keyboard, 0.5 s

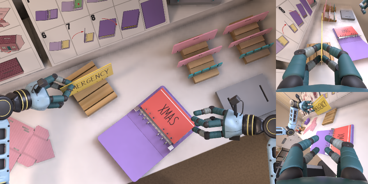R 184 1158 226, -93 35 14, 35 66 67, 14, tips 19 -15 130, 19 15 131, -19 15 131, -19 -15 131. L -208 1149 324, 73 57 38, 48 -2 -88, 0, tips 19 5 130, 19 -7 130, -19 -7 130, -19 5 130. Base. Camera 1310, 1 96 26, 100 -1 0

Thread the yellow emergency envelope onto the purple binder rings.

R> a65 r83 w15 i15 q13 l6 L> d25 r37 s33 i1 e10 l1
